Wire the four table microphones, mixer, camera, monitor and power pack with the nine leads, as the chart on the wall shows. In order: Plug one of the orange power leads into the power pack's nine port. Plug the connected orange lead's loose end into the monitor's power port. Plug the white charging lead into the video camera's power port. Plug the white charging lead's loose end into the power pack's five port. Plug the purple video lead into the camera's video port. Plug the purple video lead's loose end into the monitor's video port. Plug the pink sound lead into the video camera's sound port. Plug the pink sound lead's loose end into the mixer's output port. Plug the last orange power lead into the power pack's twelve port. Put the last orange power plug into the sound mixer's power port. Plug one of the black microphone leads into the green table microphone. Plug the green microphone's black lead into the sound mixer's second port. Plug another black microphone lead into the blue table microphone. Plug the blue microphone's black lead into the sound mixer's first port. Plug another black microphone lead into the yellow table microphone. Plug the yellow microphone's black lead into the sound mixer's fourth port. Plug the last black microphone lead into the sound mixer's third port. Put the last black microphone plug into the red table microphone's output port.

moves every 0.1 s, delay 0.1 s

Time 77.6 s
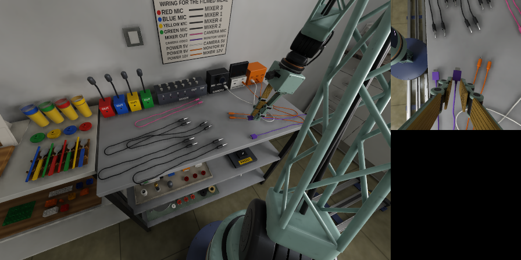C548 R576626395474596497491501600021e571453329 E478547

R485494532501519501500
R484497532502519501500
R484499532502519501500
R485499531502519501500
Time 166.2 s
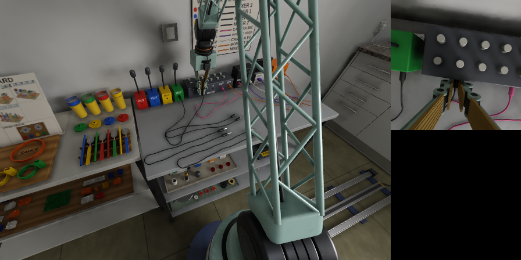C548 R510635458498600507593499536012e526475364 E478547

hold
hold
hold
hold
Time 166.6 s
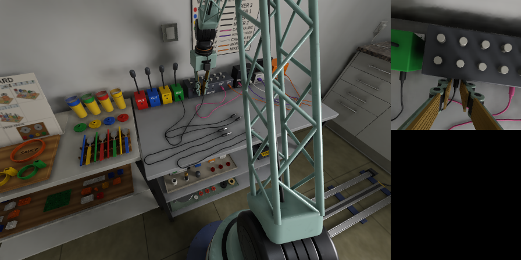C548 R509635458498600507593499536025e526474364 E478547

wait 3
R501490498
R503481494
R506475484500501500500
R510479475500503500500
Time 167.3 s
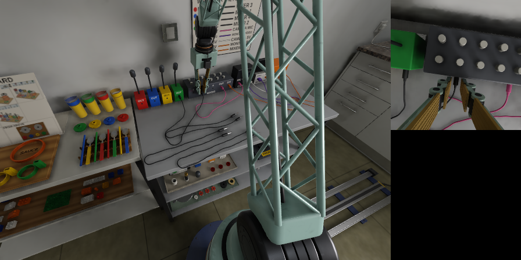C548 R510631457498600507593499536025e527472361 E478547

R513485472500509500500
R514492475501515500500
R516498479501518499500
R519498480501519499500
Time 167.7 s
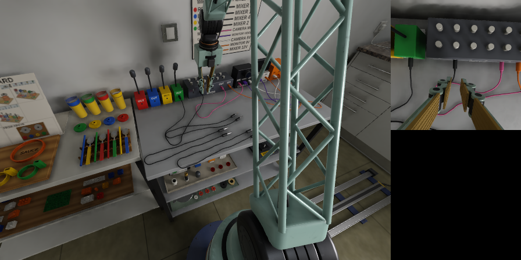C548 R515625446499600509597499523025e530463349 E478547

R521499481501519499500
R521499481501519499500
R522499482501518499500
R523499483501518498500
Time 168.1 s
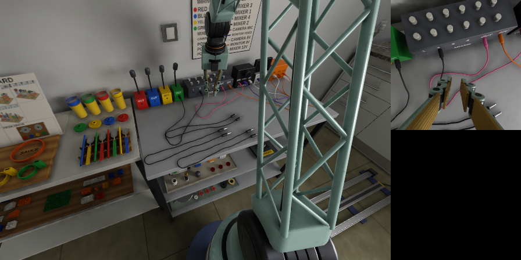C548 R524624437502599512600499493025e533459342 E478547

R523499484501519498500
R522500484501519498500
R523500484501519497500
R523500484501519497500
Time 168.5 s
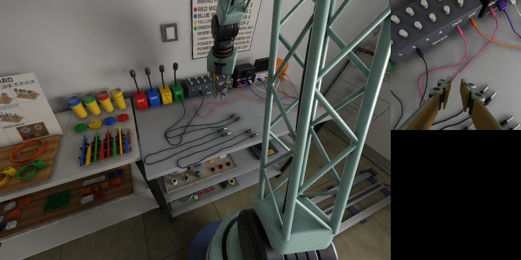C548 R534624430507599514594498465025e536455337 E478547

R523500484500518497500
R523499483500518497500
R523499484500519497500
R523500484500519497500
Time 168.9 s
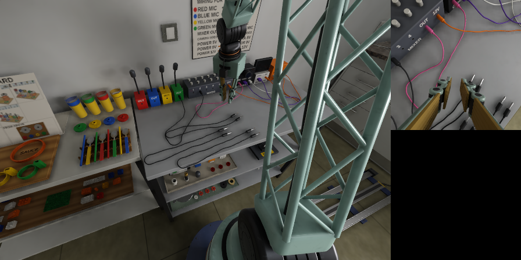C548 R545624423513598513580497440025e539453333 E478547

R521500486500517497500
R517500488500514497500
R510500492500508498500
hold
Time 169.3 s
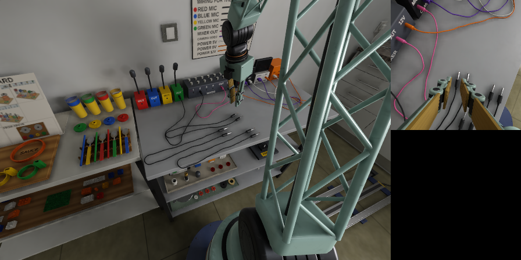C548 R554624416519598510562496421025e541452331 E478547

hold
R500500501499500499500
hold
hold
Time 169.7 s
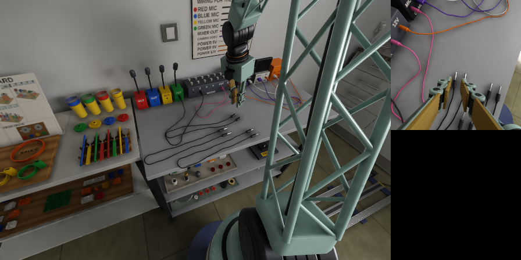C548 R555624416520598509560495420025e541452331 E478547

R499507499
R497515498
R496522497
R495525495
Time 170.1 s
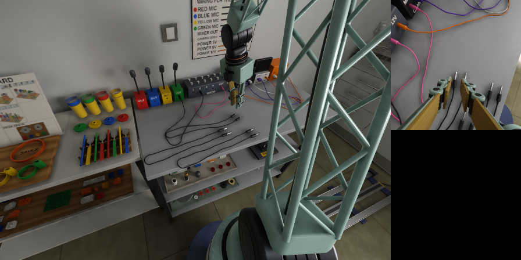C548 R554627415520598509560495420025e541453333 E478547

R496525496
R497524497
R498520499
R499516499
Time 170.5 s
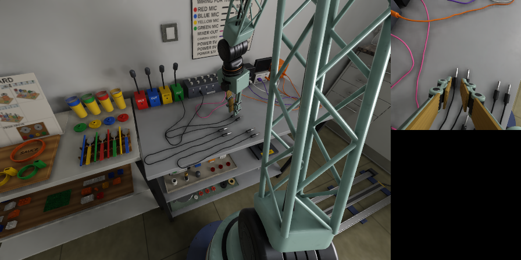C548 R552638414521597508560494420025e539457341 E478547

R499511499
R500508500
R500504500
hold
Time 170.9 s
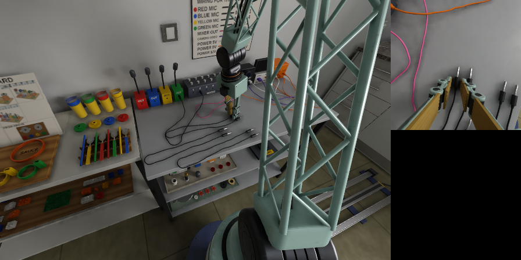C548 R552643413520598509560494420025e539460345 E478547

R500502500500500500475
hold
hold
hold
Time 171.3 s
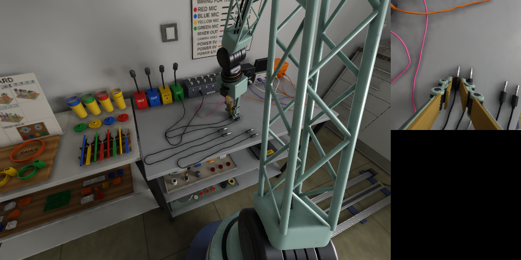C548 R552643413520598509560495420015e539460345 E478547

R500500500
hold
hold
hold
R500492500
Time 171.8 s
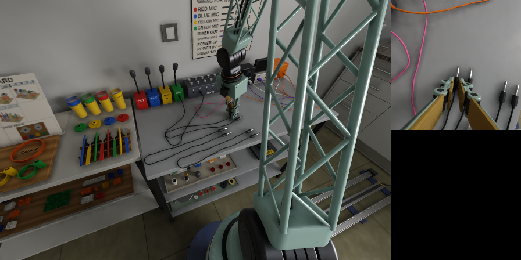C548 R552644413520598509560495420012e539460345 E478547

R499482500
R495471499500496500500
R489466500500491500500
R476467500500487500500
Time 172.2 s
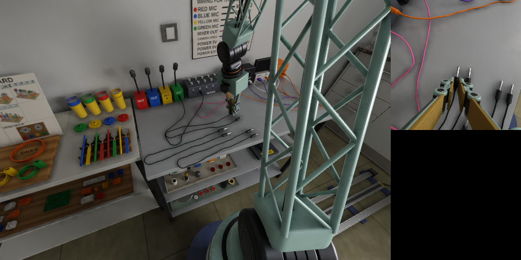C548 R551636413520598510562495422012e539456339 E478547

R463474500500485501500
R453484500500483501500
R449492501500482501500
R448498501499483502500
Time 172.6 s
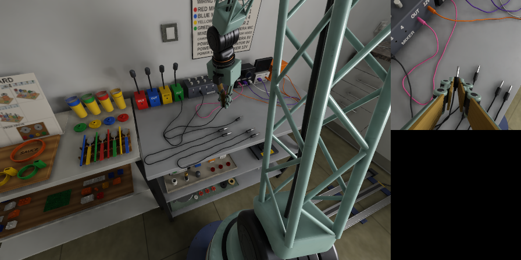C548 R537624413518597515578495437012e533451327 E478547

R448501500499483502500
R447501500500482503500
R447501500500482503500
R448501500500483503500
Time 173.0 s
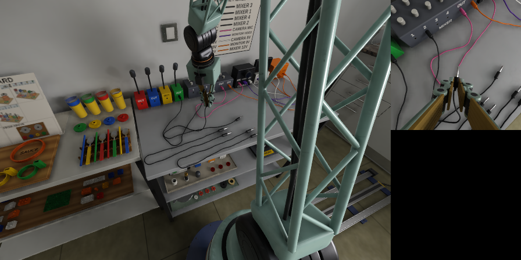C548 R514624413514597519591494460012e524451325 E478547

R447502500499483503500
R447502500499482503500
R447501501500482504500
R448501500500483504500
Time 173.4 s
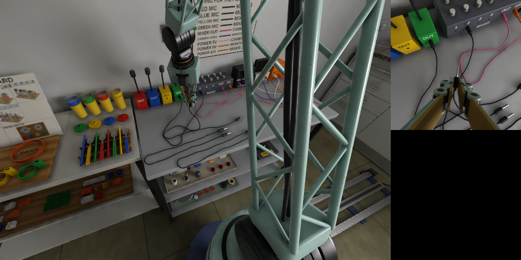C548 R491624414508597521599495485012e515452325 E478547

R448501500500483503500
R448503501499483503500
R450504502499483503500
R454507505500484503500
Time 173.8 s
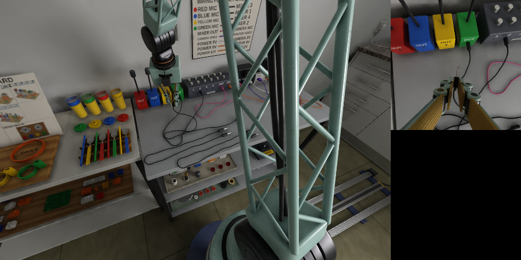C548 R468624414501598522599496510012e507454326 E478547

R459510507500486503500
R468514510500488503500
R476516511500491503500
R485517512500495502500
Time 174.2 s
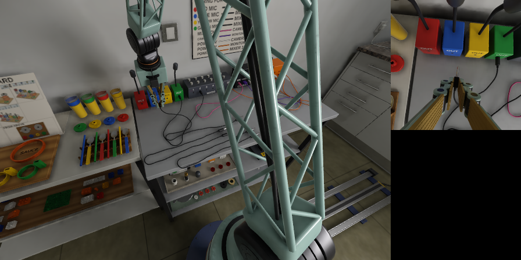C548 R451628417496598520595498531012e498459331 E478547

R492516511
R496513509
R497509506
R499504503
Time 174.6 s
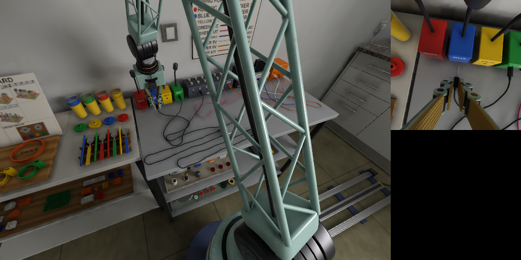C548 R446634421494598519594499535012e495464338 E478547

R500501501
hold
hold
hold
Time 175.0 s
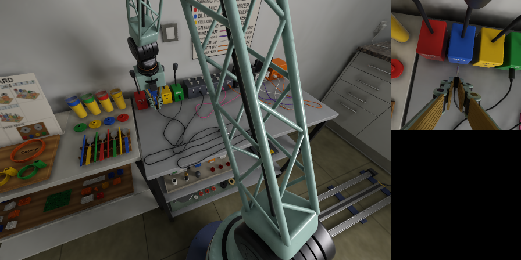C548 R446635422493598520594499535012e494465338 E478547

hold
R498499504
R497499507
R497500507
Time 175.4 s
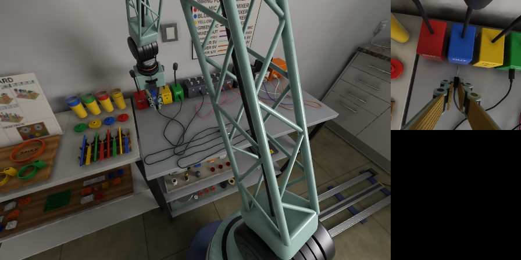C548 R445635423493598520594499535012e494465339 E478547

R497500507
R497500508501500501500
R497500509
R497500510
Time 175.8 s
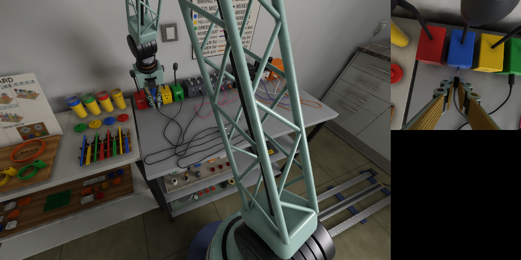C548 R444635426493598520594499535012e493466340 E478547

R496500511
R496500511
R496500511
R495500513
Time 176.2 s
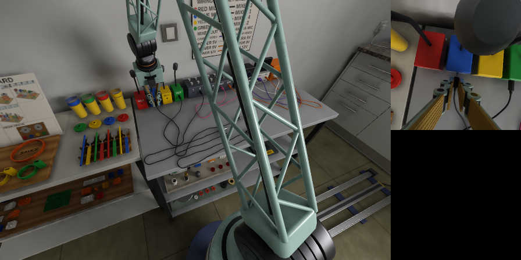C548 R443635429493598519593500536012e493468343 E478547

R495500513
R497500509
hold
hold
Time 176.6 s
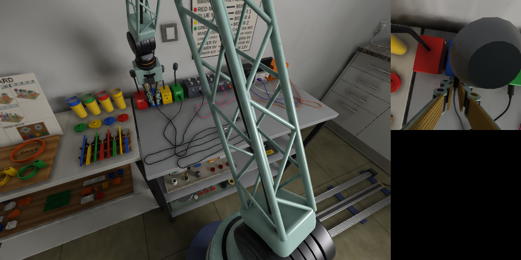C548 R442635432493598519594500535012e492470345 E478547

R498500504
R499500503
R500500501
R500500500
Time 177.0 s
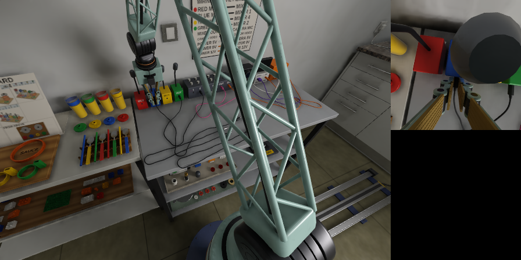C548 R442635432493598519593500535012e492469344 E478547

hold
R501500499
hold
hold
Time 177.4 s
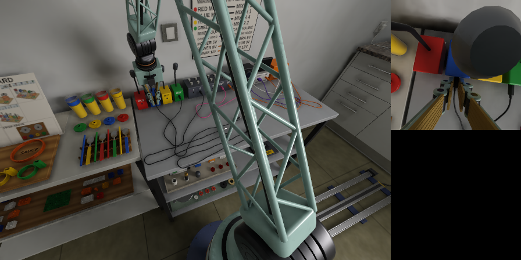C548 R442635432493598520593500535012e492469344 E478547

R501499499500500499513
hold
hold
hold
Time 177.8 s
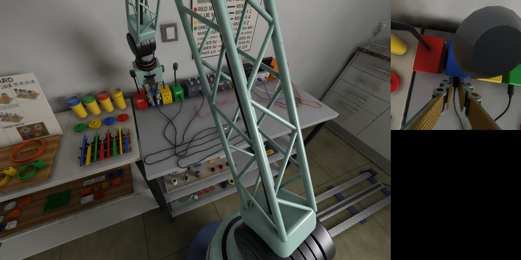C548 R442635432493598520593499536020e492469344 E478547

hold
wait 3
R501492497
R502483493
R506477483
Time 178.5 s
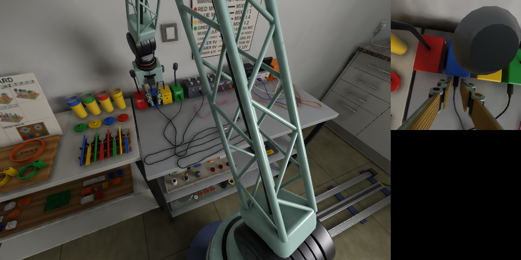C548 R442634431493598520593499536025e493468342 E478547

R512478475499501500500
R525485471498507500500
R538493474498513500500
R547498482497516499500
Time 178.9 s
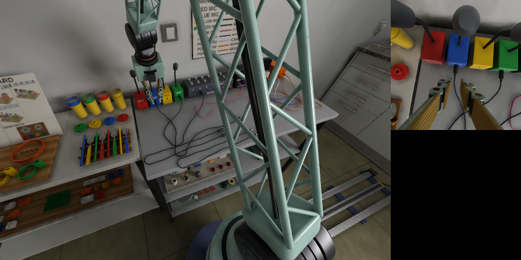C548 R448625422493598521595500531025e499460333 E478547

R551499489497517499500
R552501494496517499500
R554500495496517498500
R554500496497516498500
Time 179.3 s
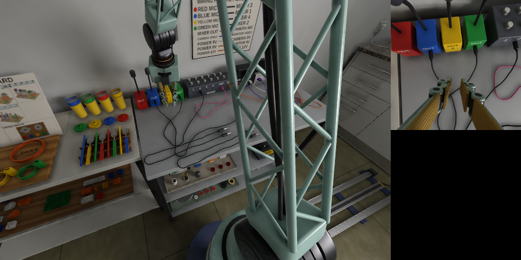C548 R470624416497598519600501507025e509455328 E478547

R553500496497516498500
R553500496497517498500
R553501496497517498500
R554501496498517498500
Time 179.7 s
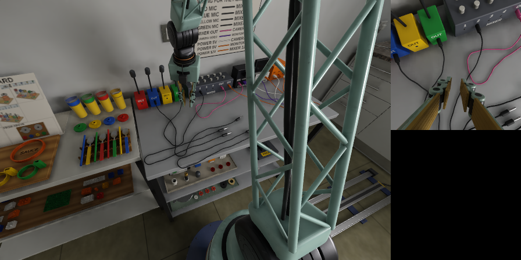C548 R493624414501599515599502483025e519452327 E478547

R554500496498517499500
R553500496497516499500
R553500496497516498500
R553501497498517498500
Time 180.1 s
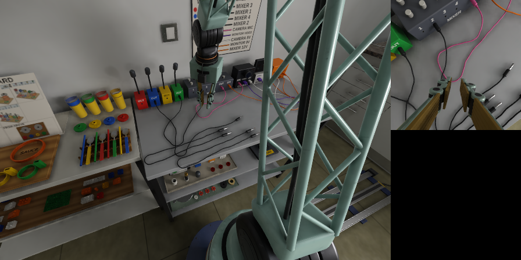C548 R516624412503599511591502459025e530451327 E478547

R554501496498517499500
R554501496498517499500
R553501496498517499500
R550500496498515499500
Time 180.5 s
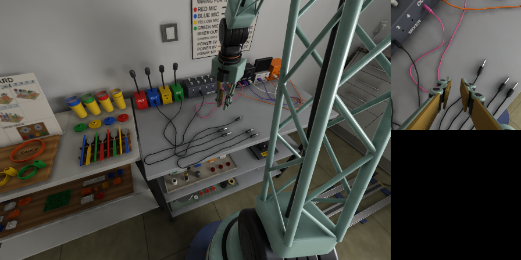C548 R539624410504600508578502438025e540450327 E478547

R545500497498514499500
R535501497499511498500
R526501498499508498500
R514500499
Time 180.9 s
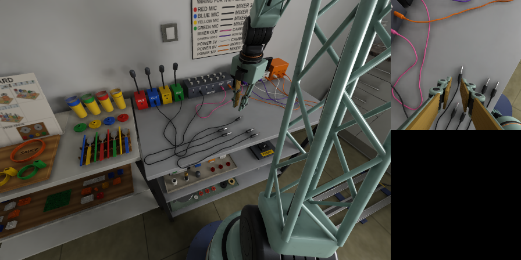C548 R558624409503600505564502423025e549450327 E478547

hold
hold
hold
R499508499
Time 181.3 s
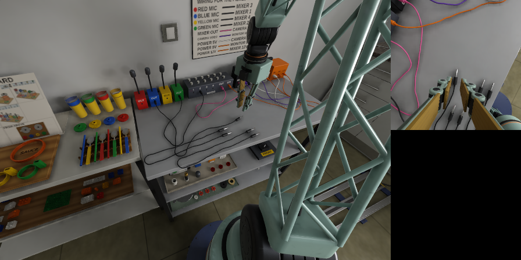C548 R562624408504600504561501421025e551451328 E478547

R497515498
R495522497
R494525495500499500500
R495526496
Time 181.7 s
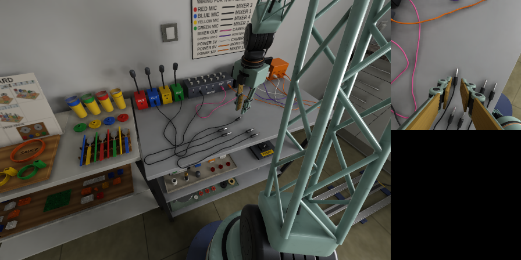C548 R560630408505600504562500421025e550453332 E478547

R497524497
R498519498
R499516499
R500511499
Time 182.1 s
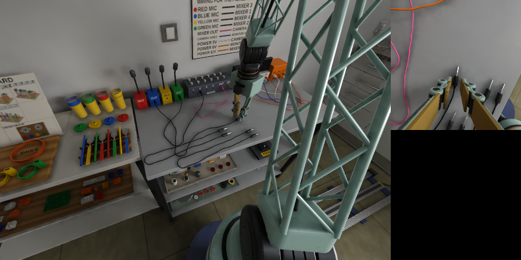C548 R559641406505600504562500422025e550457340 E478547

R500508500
R500504500
hold
R500502500500499500490
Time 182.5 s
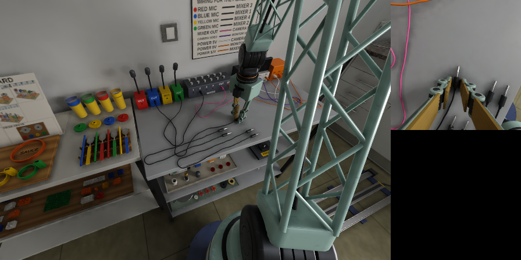C548 R559644406505600504562500422025e550458343 E478547

R500502500500499500490
R500502500500500500490
R500502500500500499490
R500501500501500499492
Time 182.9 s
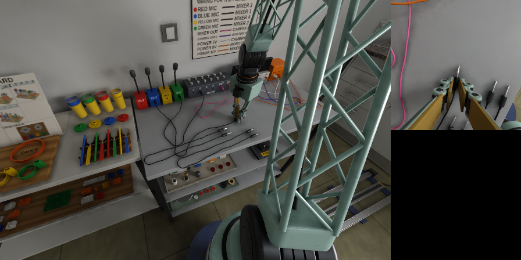C548 R559644406505600504563500422013e550458343 E478547

R500501499501500500493
R500501499500500500494
R500501500499500500494
hold
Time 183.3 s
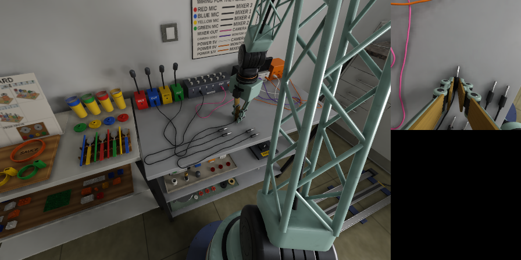C548 R559644406505600504563500422012e550458342 E478547

hold
hold
hold
R500491500
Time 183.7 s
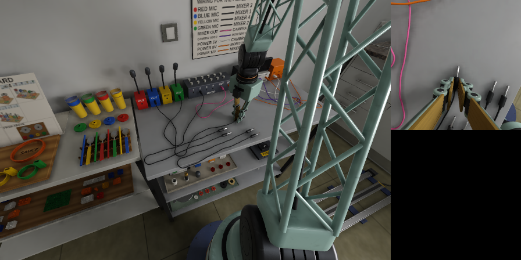C548 R559644406505600504563500422012e550458343 E478547

R499481500500499500500
R496471501500494500500
R493468505500487500500
R485470509499483500500
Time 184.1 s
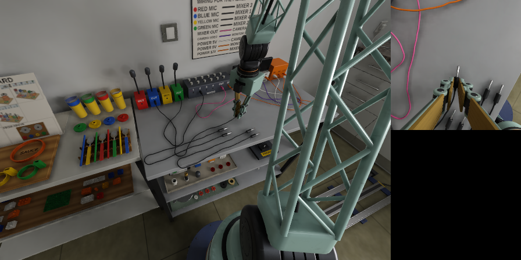C548 R557635406505600505568500426012e549455336 E478547

R478475513499482500500
R472483516499481500500
R469489518500481501500
R467495520500481501500
